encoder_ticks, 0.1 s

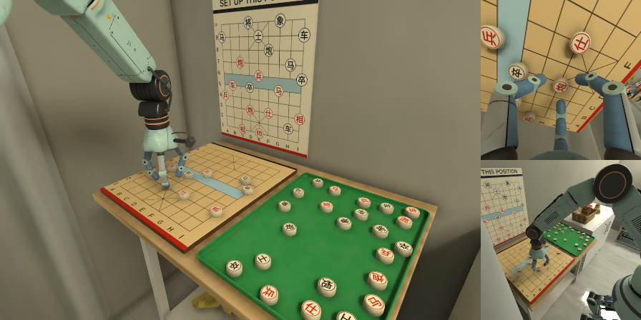R joints -14 32 94 -4 44 -145, 491 131 51, 0 0 -100, -95 31 0, 53, tips 0 -35 147, 30 17 146, -30 18 147. Torso joints 189. Base. Camera 36 -404 413, 76 49 -43, 52 -85 -4
1886,2409,3120,2007,2546,396,53,0,-35,147,30,17,146,-30,18,147,189,0,0,2048

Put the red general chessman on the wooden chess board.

1918,2398,3115,2017,2561,402,54,0,-34,147,31,17,146,-30,18,147,189,0,0,2048
